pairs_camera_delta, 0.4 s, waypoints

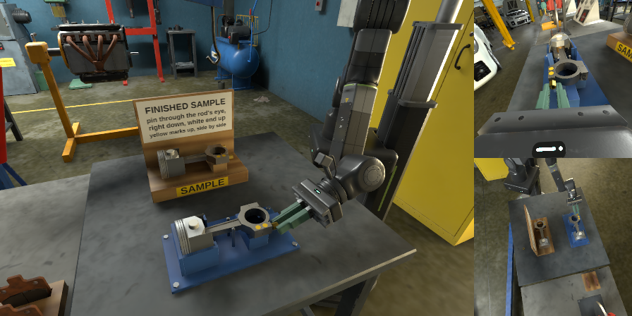R 94 145 553, -85 50 -13, -36 -39 85, 13. Base. Camera 465, 1 -85 -52

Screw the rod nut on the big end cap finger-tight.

position x=-1 y=-1 z=+0 rotation rx=-29.7 ry=+6.1 rz=-10.2 grip=+15 | base forward=+0 left=+0 turn_left=+0.0
